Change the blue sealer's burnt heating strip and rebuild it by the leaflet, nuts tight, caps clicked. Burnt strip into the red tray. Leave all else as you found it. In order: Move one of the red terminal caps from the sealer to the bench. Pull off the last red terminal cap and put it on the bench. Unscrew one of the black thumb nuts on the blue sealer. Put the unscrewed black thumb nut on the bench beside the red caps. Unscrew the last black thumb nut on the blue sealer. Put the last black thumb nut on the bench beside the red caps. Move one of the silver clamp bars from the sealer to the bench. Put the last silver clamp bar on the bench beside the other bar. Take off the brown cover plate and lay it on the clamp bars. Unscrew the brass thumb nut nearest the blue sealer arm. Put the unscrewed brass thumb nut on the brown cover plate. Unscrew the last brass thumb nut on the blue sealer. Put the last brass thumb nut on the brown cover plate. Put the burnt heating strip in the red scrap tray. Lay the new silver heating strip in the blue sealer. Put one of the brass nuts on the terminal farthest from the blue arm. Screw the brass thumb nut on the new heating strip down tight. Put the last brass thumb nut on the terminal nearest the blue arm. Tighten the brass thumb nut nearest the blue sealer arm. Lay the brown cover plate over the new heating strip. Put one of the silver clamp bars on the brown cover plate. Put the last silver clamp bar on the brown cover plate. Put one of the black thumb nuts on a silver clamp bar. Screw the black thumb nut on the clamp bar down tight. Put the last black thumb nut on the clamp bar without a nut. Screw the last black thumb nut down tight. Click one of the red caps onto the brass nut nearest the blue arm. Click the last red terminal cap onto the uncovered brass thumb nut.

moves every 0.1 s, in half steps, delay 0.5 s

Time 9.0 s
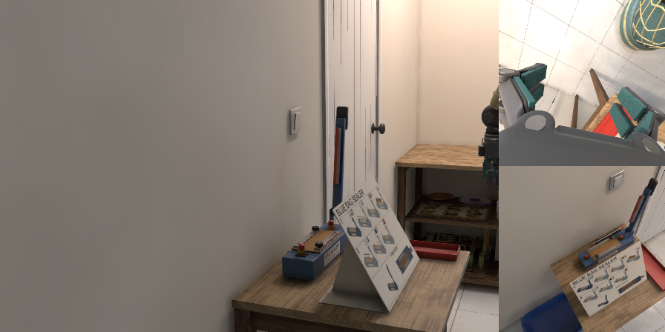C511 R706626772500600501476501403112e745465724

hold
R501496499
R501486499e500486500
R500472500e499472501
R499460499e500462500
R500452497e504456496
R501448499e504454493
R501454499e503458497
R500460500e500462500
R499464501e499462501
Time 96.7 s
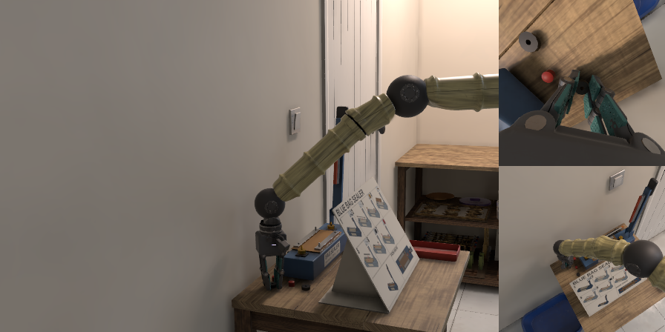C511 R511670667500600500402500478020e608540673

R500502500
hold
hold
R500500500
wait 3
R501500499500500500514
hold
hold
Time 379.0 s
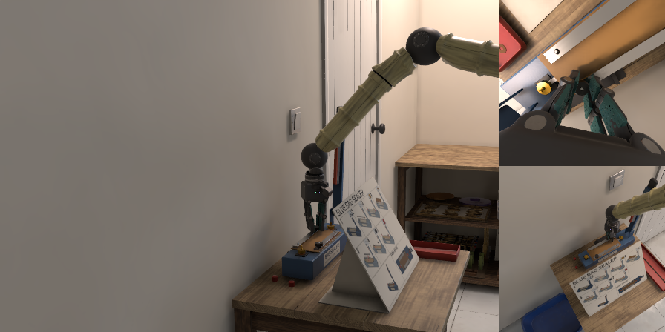C511 R549650738499600499401499487020e635507730

R499496499501604499500
R499496499500598500500
R499496499501560501500
R499496499503520500500
hold
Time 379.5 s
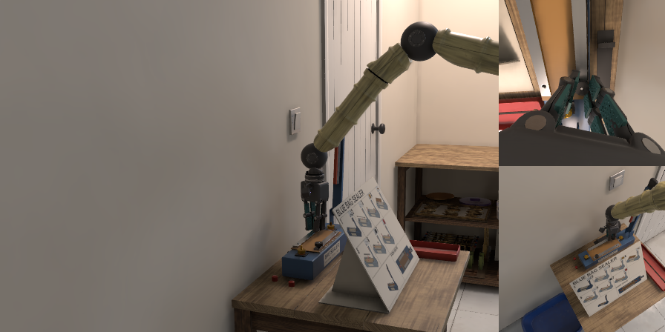C511 R549650738500600500436500577020e628504717

hold
R501498499500500500500
hold
hold
hold
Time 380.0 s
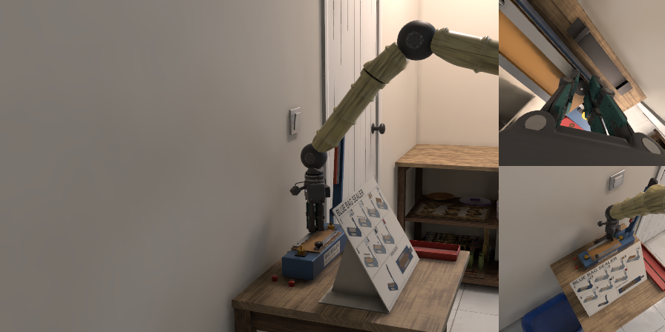C511 R549650738500600500489500599020e623503707

R501498499500500500500
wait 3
R501496499500496500511
R500496497501484501500
R500496497501450501500
R501496499500416500500
R501498501500402500500e526504552
R500500500499400501500
R501500499497400500500
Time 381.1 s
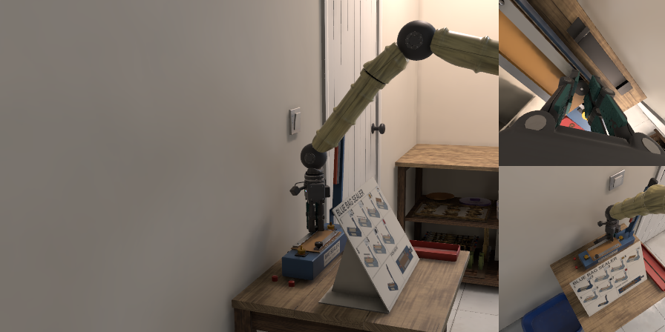C511 R549650738500600499489501599026e623503707

R500498497500400500500
R503496497500398500500e523516547
R503496497500400500500
R503498500499400501500
R501500499499398501500e525520544
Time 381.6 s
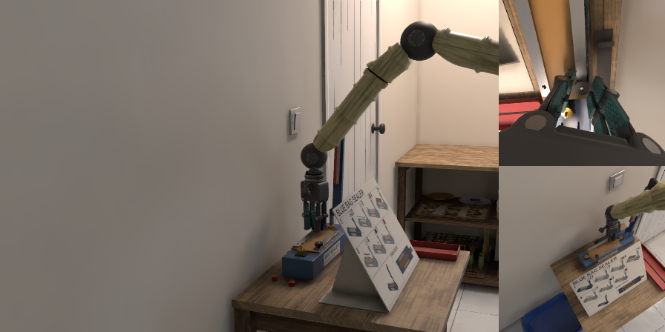C511 R549650739500600500424500565031e628503718

R500500500500398500500
R500500500500400500500e522522536
R501498499500400500500
R503496497500398500500e522522533
R500496497500398500500
